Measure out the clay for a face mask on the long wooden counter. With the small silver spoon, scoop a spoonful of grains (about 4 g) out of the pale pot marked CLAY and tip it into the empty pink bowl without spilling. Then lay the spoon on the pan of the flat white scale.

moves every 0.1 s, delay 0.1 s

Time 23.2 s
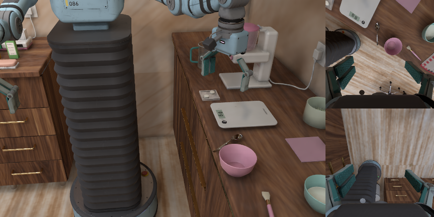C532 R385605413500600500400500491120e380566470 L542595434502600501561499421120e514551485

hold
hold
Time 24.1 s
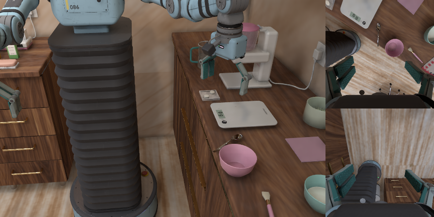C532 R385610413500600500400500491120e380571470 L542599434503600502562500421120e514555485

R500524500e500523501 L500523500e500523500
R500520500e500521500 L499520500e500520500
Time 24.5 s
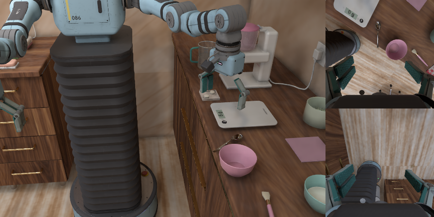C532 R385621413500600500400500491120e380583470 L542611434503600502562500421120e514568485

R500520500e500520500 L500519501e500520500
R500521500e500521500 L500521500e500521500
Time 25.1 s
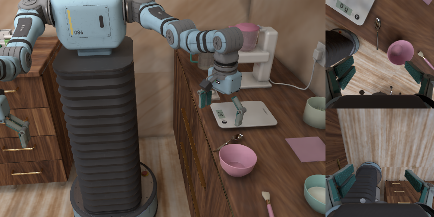C532 R385634413500600500400500491120e380595470 L542624434502600502562500421120e514579485

R500514501e500518499 L500514500e499516499
R500507500 L500507500
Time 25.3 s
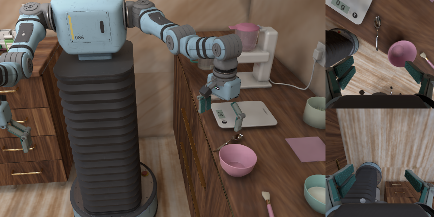C532 R385639413500600500400500491120e380602470 L542629434503600502562500421120e514585485

hold
hold
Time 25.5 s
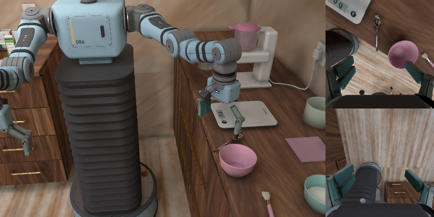C532 R385641413500600500400500491120e380602470 L542630434502600502562500421120e514586485

R499501501
hold
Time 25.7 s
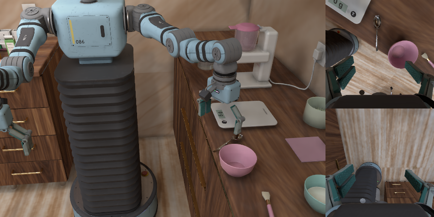C532 R385640413500600500400500491120e380602470 L542630434502600502562500421120e514585485

hold
L500504501500500500460
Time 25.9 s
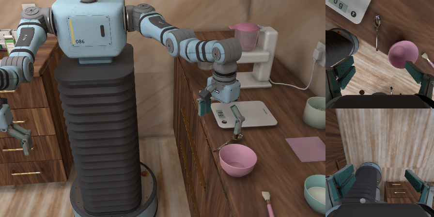C532 R385640413500600500400500491120e380602470 L542630434503600502562500421120e514585485

L502508502499500501460
L504514504499500502460
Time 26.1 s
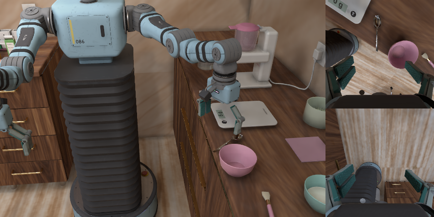C532 R385640413500600500400500491120e380602470 L542631434503600502562500421120e514586485

L505519505498500502460
L506521505498500502460
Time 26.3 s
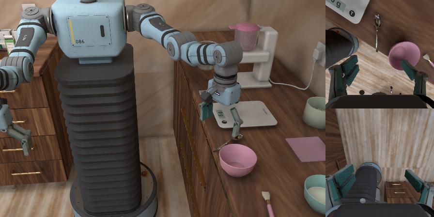C532 R385641413500600500400500491120e380602470 L543634435501600501562500421098e515589486

L506520505498500503460
L504515504498500502464
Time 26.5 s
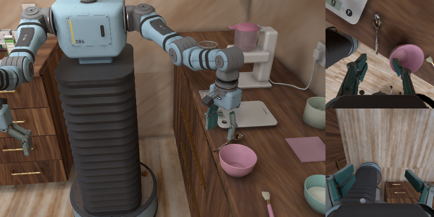C532 R385640413500600500400500491120e380602470 L544638436500600500562500421058e516594488

L502509503499500501500
L501504501
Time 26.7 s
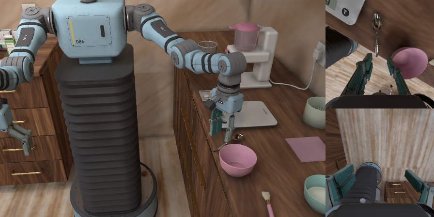C532 R385641413500600500400500491120e380602470 L545642437498600498562500421029e518597489

hold
L499500500
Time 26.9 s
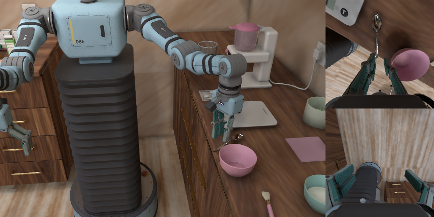C532 R385640413500600500400500491120e380602470 L545643437497600498562500421022e518598489

hold
hold
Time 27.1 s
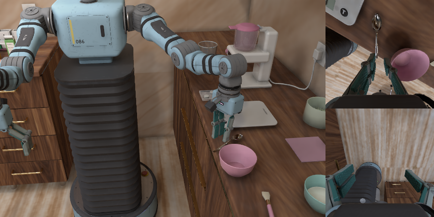C532 R385641413500600500400500491120e380602470 L545643437498600498562500421022e518598490

L503503504501501499500
L506507508502501497500
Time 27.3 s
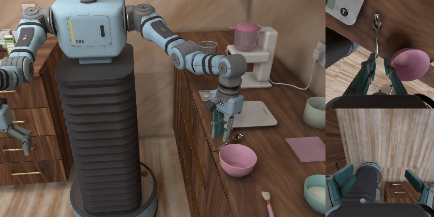C532 R385641413500600500400500491120e380602470 L545643437498600498562500421022e518599490

L511513513504501495500
L515518518505502493500
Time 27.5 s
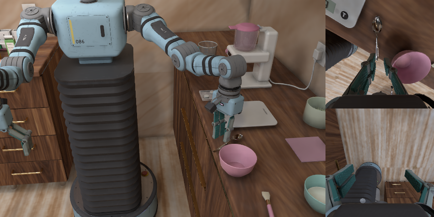C532 R385641413500600500400500491120e380602470 L547645439501600500561500421022e519602491

L514518517505502493500
L511517513504501495500
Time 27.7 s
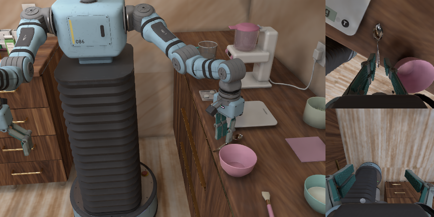C532 R385641413500600500400500491120e380602470 L550648442505600503560500420022e519604492

L506515507503500497500
L501513503
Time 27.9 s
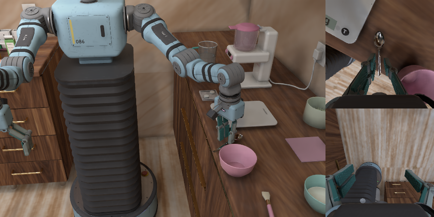C532 R385641413500600500400500491120e380602470 L553653446509599507559500419022e519608494

L499508501
R500500500 L500505500
